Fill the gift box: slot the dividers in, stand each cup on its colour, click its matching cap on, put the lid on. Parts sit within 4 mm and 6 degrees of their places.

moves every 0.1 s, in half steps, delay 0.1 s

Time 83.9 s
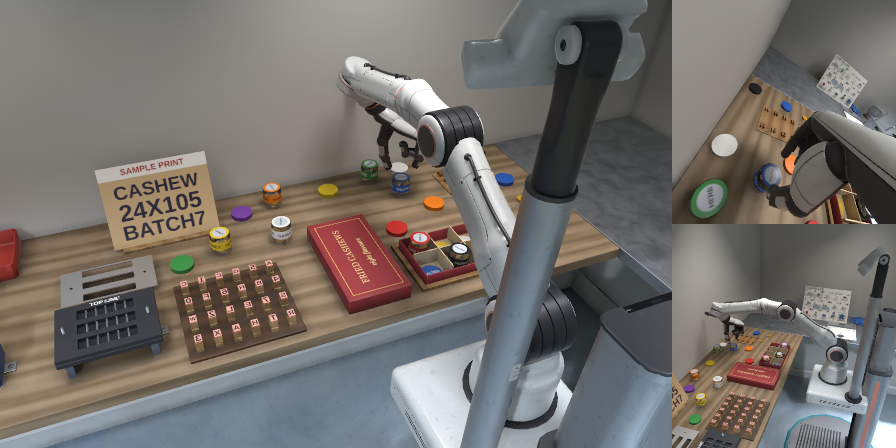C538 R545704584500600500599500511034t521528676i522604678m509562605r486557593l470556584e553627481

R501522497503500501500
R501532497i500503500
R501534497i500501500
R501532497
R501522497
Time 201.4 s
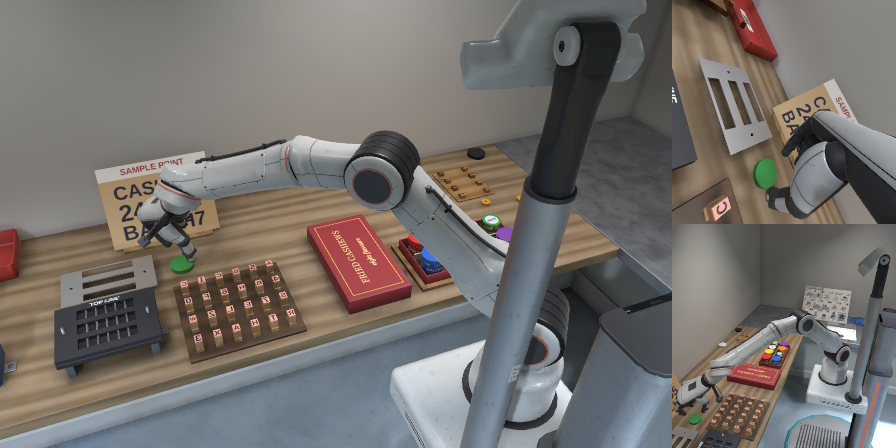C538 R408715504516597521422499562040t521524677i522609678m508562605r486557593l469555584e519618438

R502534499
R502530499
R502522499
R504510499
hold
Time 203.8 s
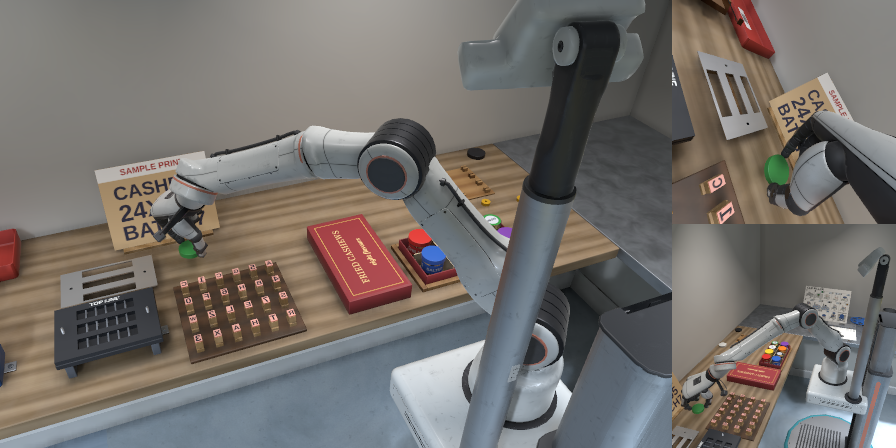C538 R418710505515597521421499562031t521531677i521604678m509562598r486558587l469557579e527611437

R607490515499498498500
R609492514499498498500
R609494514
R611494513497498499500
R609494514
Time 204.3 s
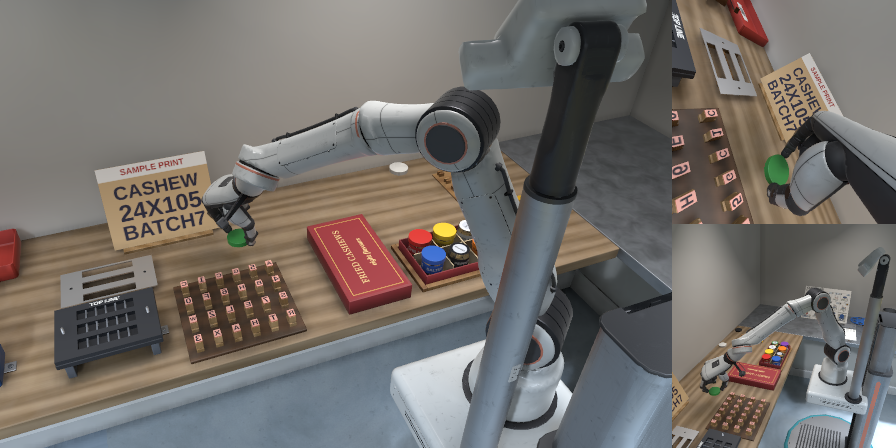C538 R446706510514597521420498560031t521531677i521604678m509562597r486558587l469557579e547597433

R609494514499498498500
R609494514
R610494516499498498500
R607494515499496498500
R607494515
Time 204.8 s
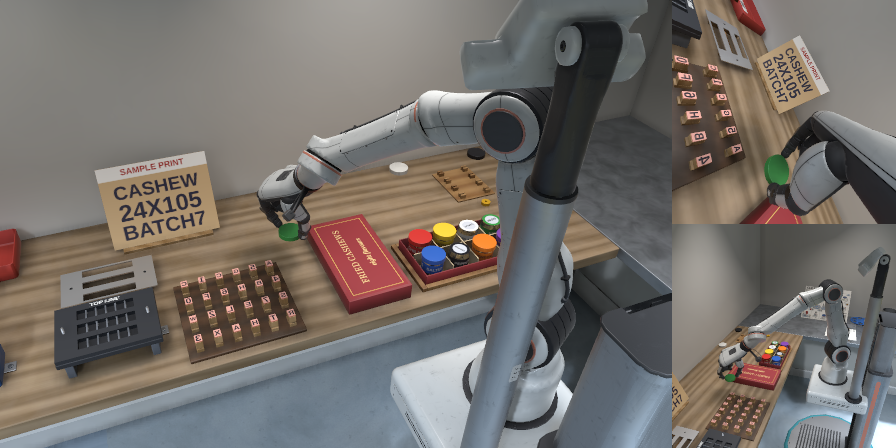C538 R476705514513597521419498558031t521531677i521604678m509562597r486558587l469557579e566590427

R607494515499498496500
R605494513
R600494513499498498500
R598494513499496498500
R599494515
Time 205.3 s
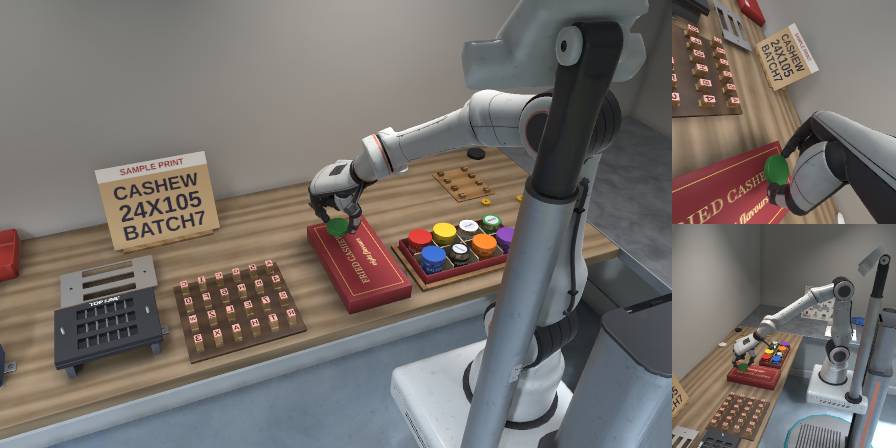C538 R504704518513597522417498556031t521531677i521604678m509562597r486558587l469557579e578588417

R601496515497498499500
R603496514499498498500
R606496517499496498500
R610496516
R610496516499498496500
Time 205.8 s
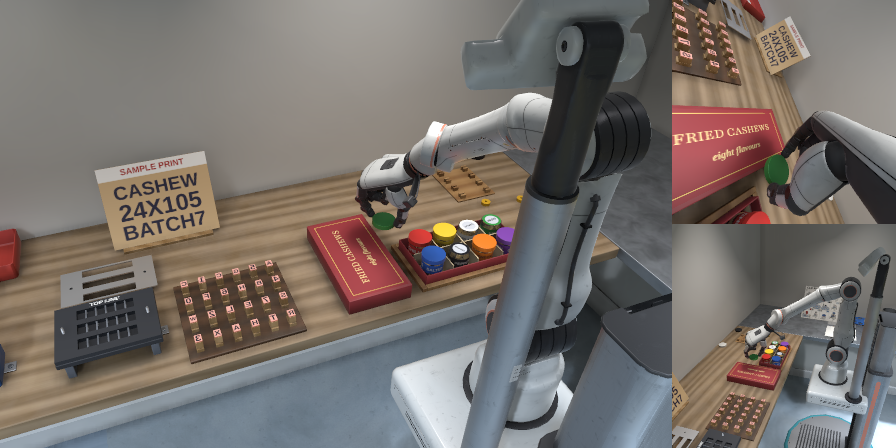C538 R532702522512597523415498553031t521531677i521604678m509562597r486558587l469557579e583588409

R608496516499498496500
R608496516499498496500
R608496516499498496500
R608496516499498496500
R610496516
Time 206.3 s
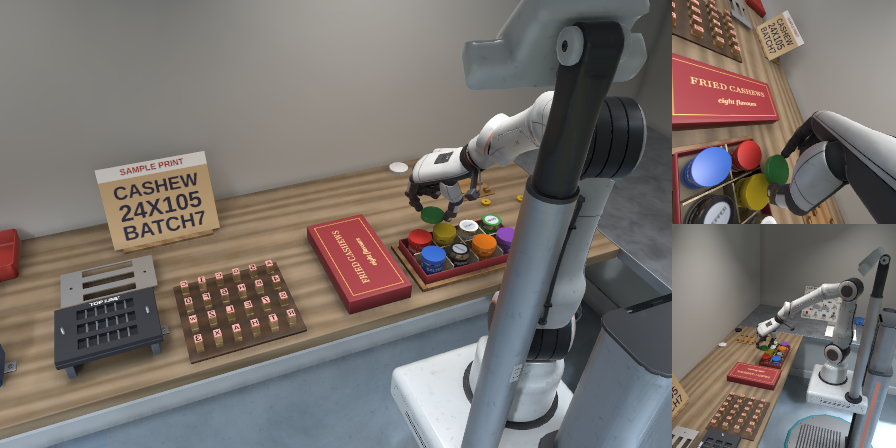C538 R562701527512597523414498551031t521531677i521604678m509562597r486558587l469557579e581588409

R610498516497498497500
R605502515
R601508515499498496500
R581518511
R551526507
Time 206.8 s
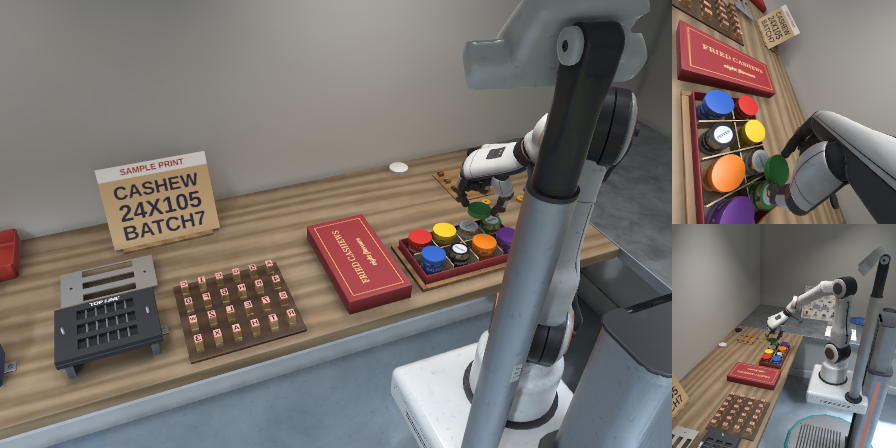C538 R591701531512596524413498549031t521531677i521604678m509562597r486558587l469557579e584588419

R525520504t499503500i501496500r500501499
R509508501499500498500
hold
Rt500505499
hold
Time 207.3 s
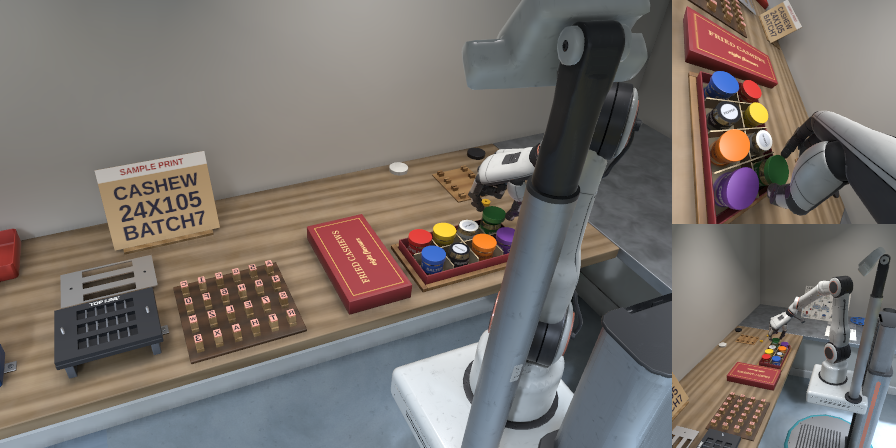C538 R598705532512597523413499549031t520531677i522604678m509562597r486559586l469556579e587588424

hold
R497500499
hold
hold
R499498498
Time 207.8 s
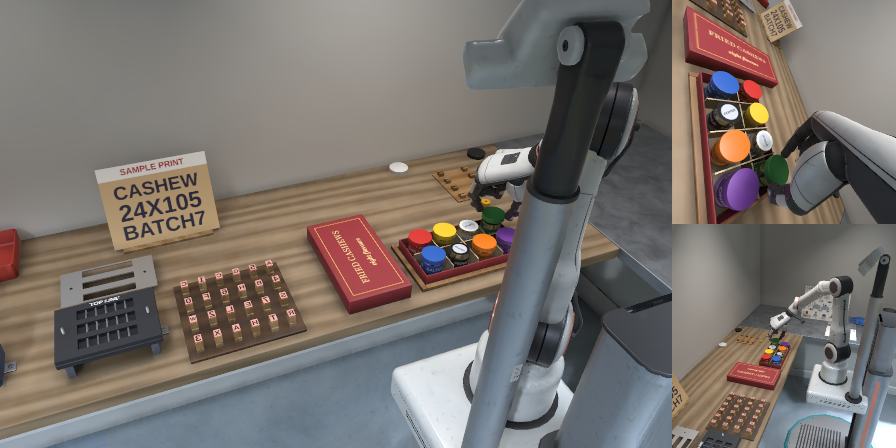C538 R598705532513596523413500549030t521532677i522604678m509562597r486559586l469556579e587588424

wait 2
R499512504
R499524509
R500524506
R501518502500498500500
R500510500
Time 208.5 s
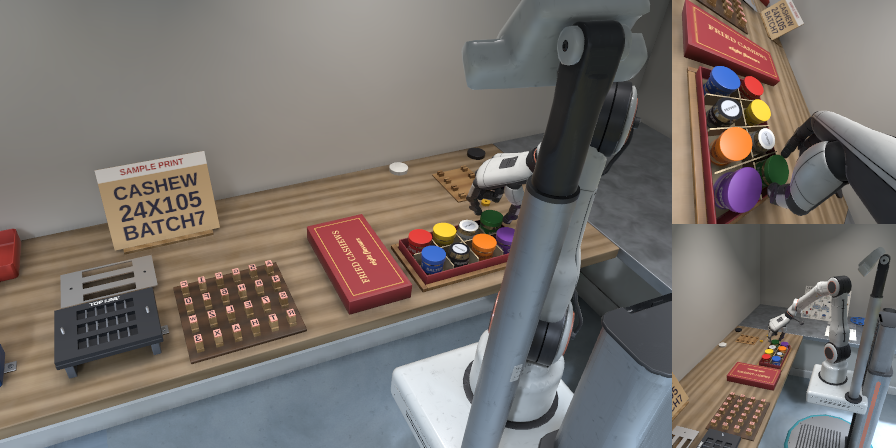C538 R598709533513597523413500549030t521532677i522604678m509562597r486559586l469556579e588589427

hold
hold
R499500498500502500500t501503500
Rt500501500i500499500
Rt500499500i500501500
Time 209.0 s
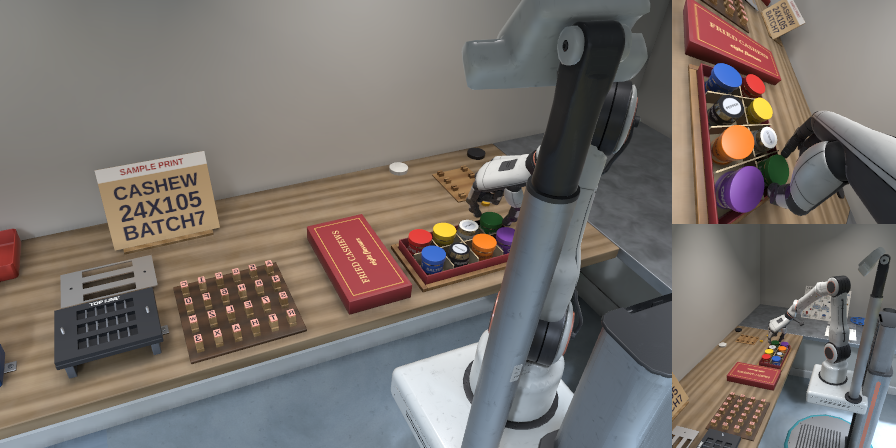C538 R598710533512597523413500549031t521531677i522604678m509562597r486559586l469556579e588589428

Rt500499500i500502500
R500496500t500498500i500502500
R498490501t500498500i500503500
R495472508t500496500r500500501
R486458520498506501500i500501500m500500504r500500503l500500502
R470456547495522504500t501497500m500500506r500498504l501499503
R456464573492538507500m500500506r500498504l501499504
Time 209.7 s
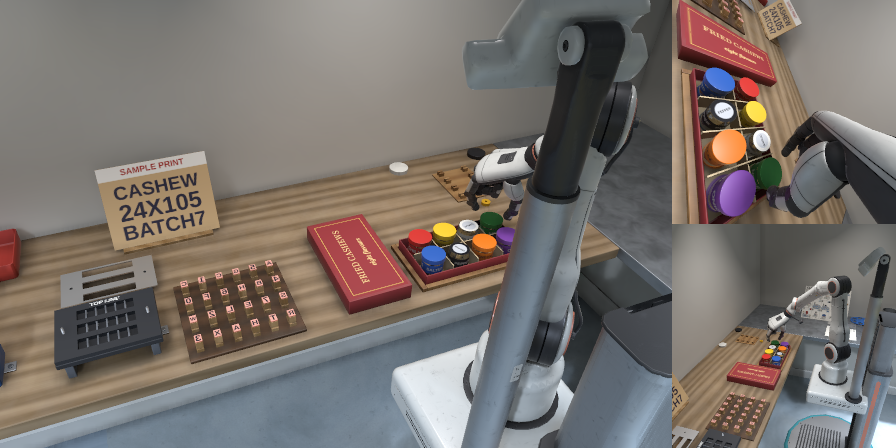C538 R596705535513597522414500551037t520527677i522608678m509562598r486558587l469556579e587589426

R451480583490546508500m500500504r500500503
R451494583491548510500r500500503l500500503
R454502580493548511500m500500502
R459502574495546510500m500500501r500500502
R460502567498544511500
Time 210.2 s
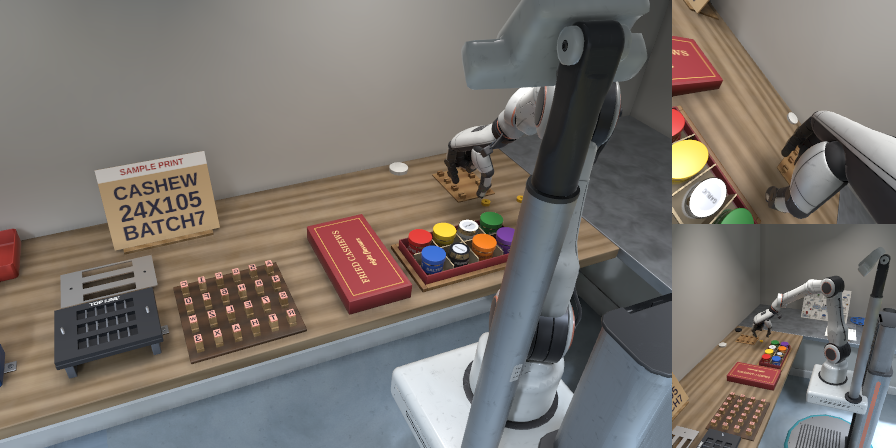C538 R584701556510599506442501581038t521525677i522608678m509562605r486557593l469555584e586591437

R461500563500542511500
R466502559500540511500
R468502558502540510500
R469504556502540510500
R470502553502538510500
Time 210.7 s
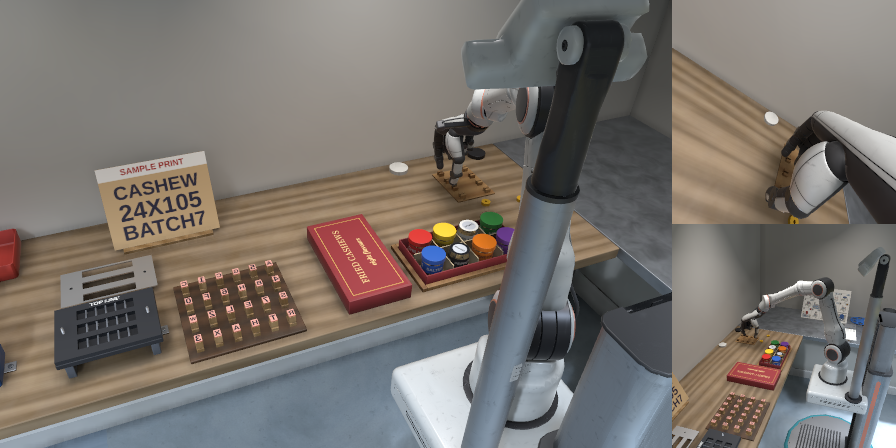C538 R573702574500600499478501598038t521525677i522608678m509562605r486557594l469555585e583595448

R468502554502538512500
R468502554504540511500
R467502556504542511500
R466504559504542511500
R462506567506544511500
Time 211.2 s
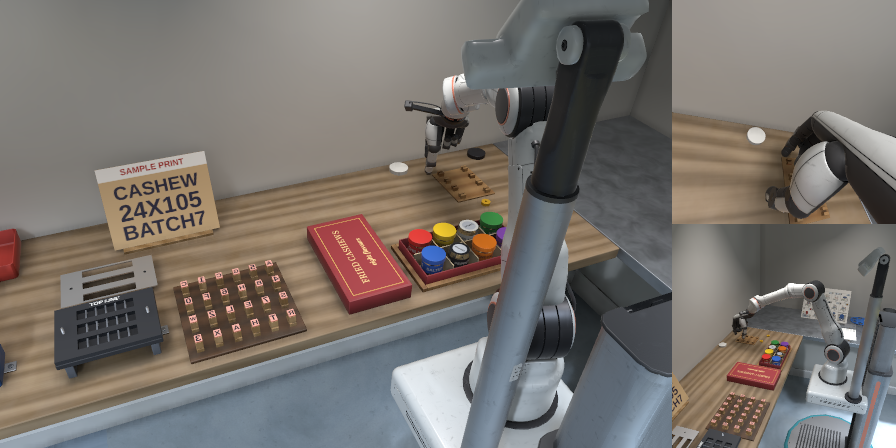C538 R563703589488599501516501599038t521525677i522608678m509562605r486557594l469555585e578601459

R456508573508548510500
R453518576508548510500
R456530573508544510500
R468540552507532508500
R482542528508520504500
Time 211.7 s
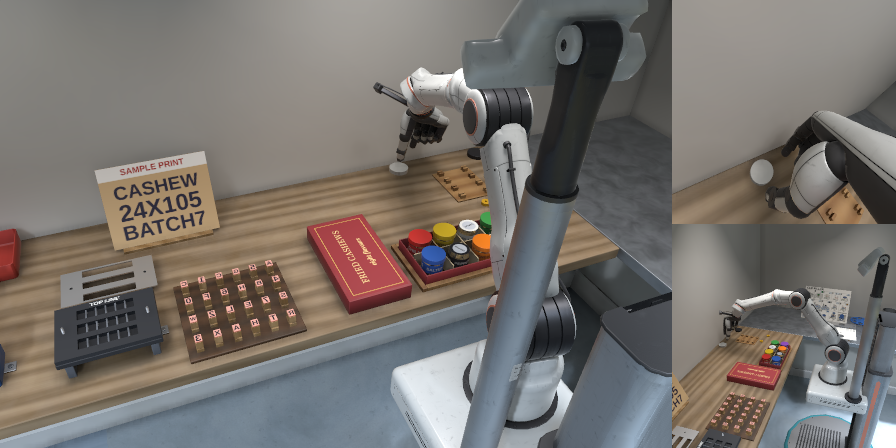C538 R550707610480597512555501583038t521525677i522608678m509562605r486557594l469555585e569614475

R495528510504510501500
R501508502
hold
hold
hold
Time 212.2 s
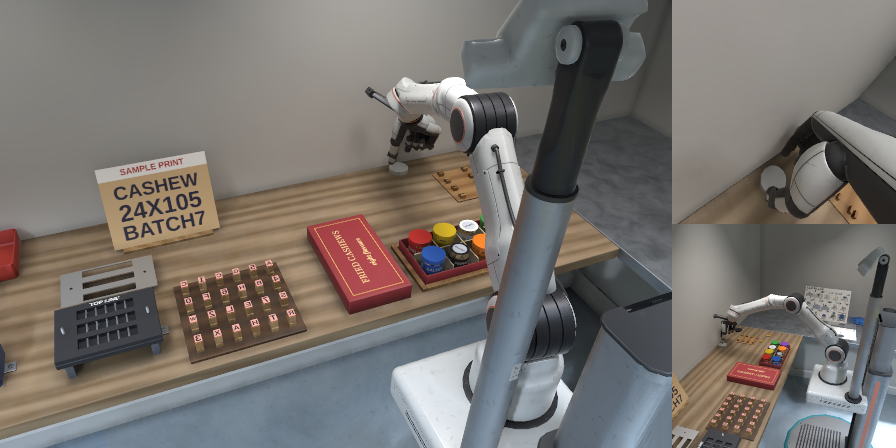C538 R548713614479596517563500578038t521525677i522608678m509562605r486557594l469555585e567619479

hold
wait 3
R501510497t500497500i499503500
R499524498
R499534498t500497500
R499536498
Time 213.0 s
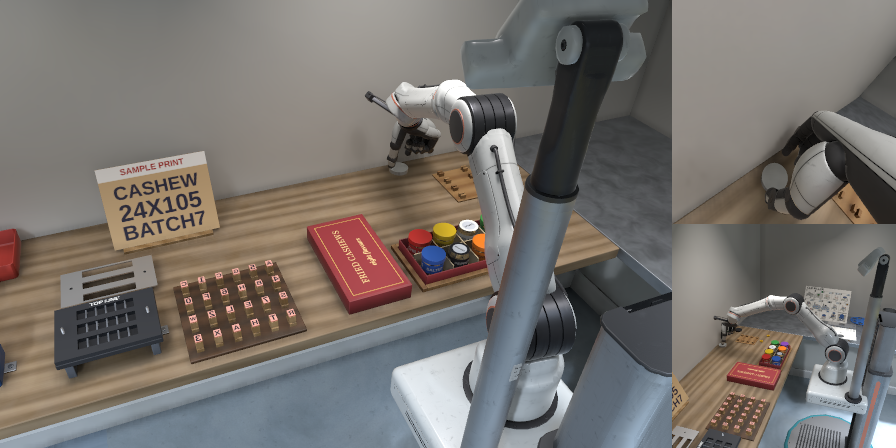C538 R548717614479596516563500578042t521523677i521610678m509562605r486557594l469555585e566620479

R499532498
R499522498
R501510497
R501504497
hold
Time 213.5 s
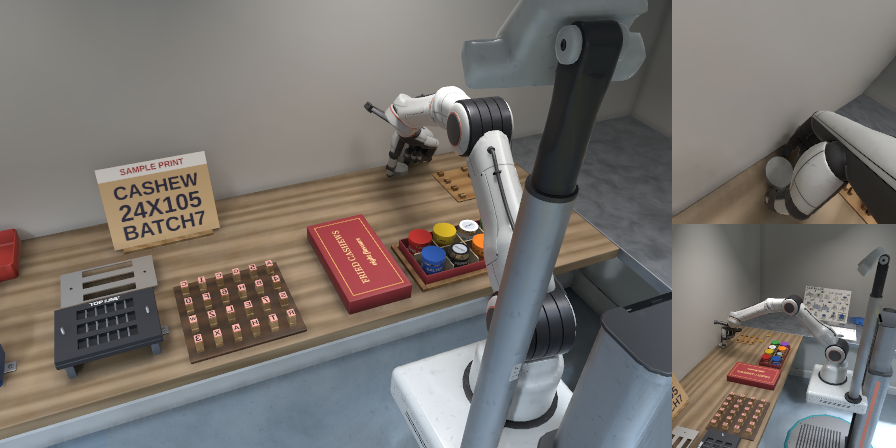C538 R548723614479596517563500578043t521522677i521611678m509562605r486557594l469555585e566622481

R499500498500498500500
hold
R501500497
Rt500504500i500496500
Rt500506500i501494500
R501500497500502500500i500494500
Rt499506500i500494500
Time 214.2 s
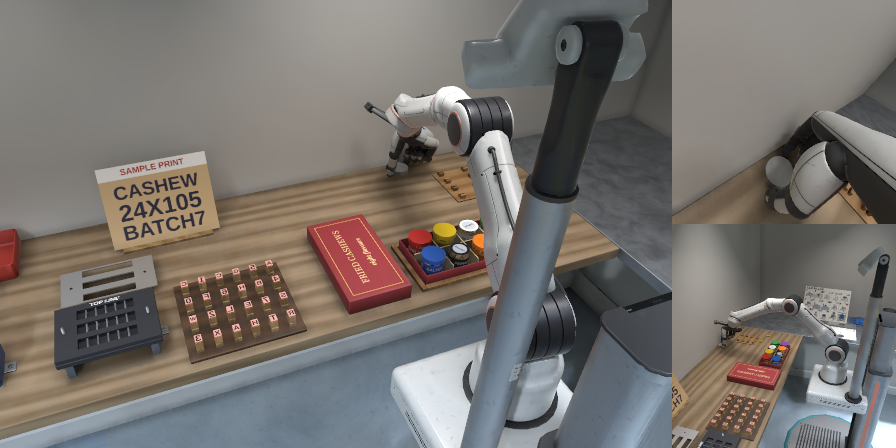C538 R547723614479596516562500578039t522524677i521608678m509562605r486557594l469555585e566622481

R500500500i500494500
Rt500505500i500493500
Rt500501500i500497500
Rt500504499i500495499m500500499r500500499l501500499
Rt500504499m500500496r500500496l501501497
Rt500506499i500494499m500500495l501500496
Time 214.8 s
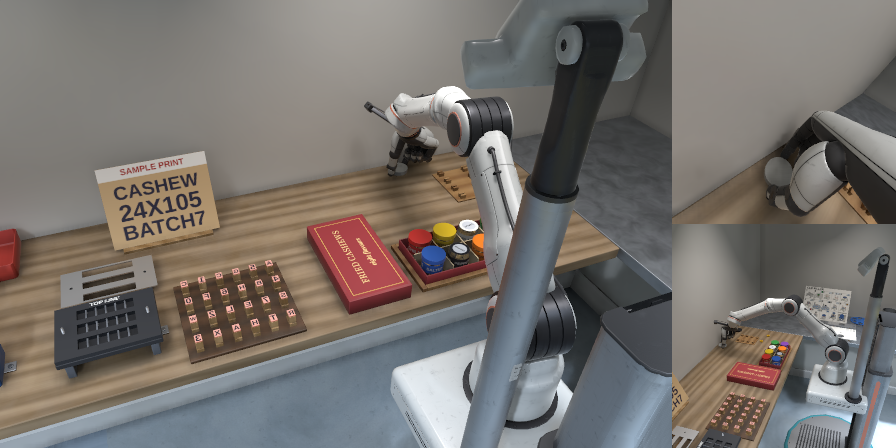C538 R547723614479596516563500578032t521528677i521602679m509562605r486557594l470555585e566622481

R501496497m500500495r500500496l500500496
R504472492502498499500m500500496r500501496l500501497
R507446485502496499500
R516428462500494500500
R526434437498490501500
